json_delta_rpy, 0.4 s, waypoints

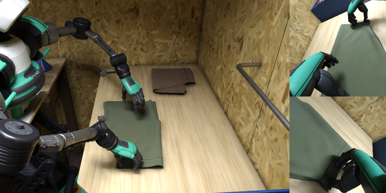R 450 -174 20, -2 -1 -100, 99 13 -2, 36, tips 15 21 124, 21 72 125, 4 72 125, -13 70 122, -28 72 109. L 462 125 99, -4 6 -100, -64 76 7, 85, tips 15 3 125, 21 -97 126, 4 -97 126, -12 -97 122, -28 -98 106. Base. Camera 505 -848 773, 2 84 -54, 100 -4 -2

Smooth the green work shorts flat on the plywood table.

{"right": {"position": {"x": -6.0, "y": -1.5, "z": -1.8}, "rotation": {"roll": 0.0, "pitch": 0.2, "yaw": 0.0}, "grip": 0.63, "thumb": {"thumb_x": 0.9, "thumb_y": -13.4, "thumb_z": -0.9}, "index": {"index_x": 0.5, "index_y": 14.9, "index_z": -0.1}, "middle": {"middle_x": 0.0, "middle_y": 8.9, "middle_z": 0.0}, "ring": {"ring_x": 0.0, "ring_y": 8.0, "ring_z": 0.0}, "little": {"little_x": 0.0, "little_y": 8.6, "little_z": 0.0}}, "left": {"position": {"x": 0.1, "y": -0.1, "z": 0.2}, "rotation": {"roll": 0.1, "pitch": 0.1, "yaw": 0.1}, "thumb": {"thumb_x": 0.1, "thumb_y": 0.3, "thumb_z": -0.1}, "middle": {"middle_x": 0.0, "middle_y": -0.3, "middle_z": 0.0}, "ring": {"ring_x": 0.0, "ring_y": 0.2, "ring_z": 0.0}, "little": {"little_x": 0.1, "little_y": -0.1, "little_z": 0.0}}}
